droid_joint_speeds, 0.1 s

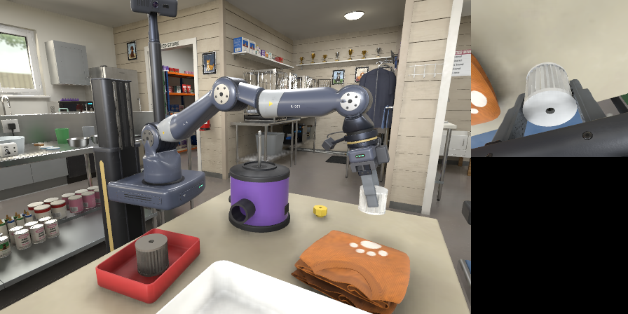R joints 13 71 18 0 75 -1, 775 -160 86, 26 -6 -96, 21 98 0, 54. Torso joints 463. Base. Camera 690 -787 299, -37 91 -21, 93 37 -1

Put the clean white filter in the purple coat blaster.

[0.08, -0.79, 0.99, 0.00, -0.21, 0.00, 0.56, 0.000, 0.000, 0.000, 0.00]
